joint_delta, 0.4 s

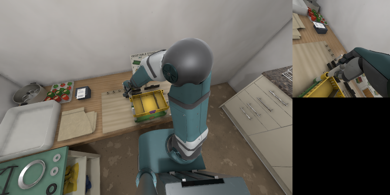R joints -32 18 128 -2 0, 463 269 274, 0 0 -100, 85 53 0, 14, tips 15 31 124, 25 60 125, 6 60 125. Torso joints 778. Base. Head -4 58. Camera 9 169 895, 53 -3 -84, -6 -100 0

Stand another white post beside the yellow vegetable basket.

R496525507469499486t501514496i498493498m500493497 B500500500
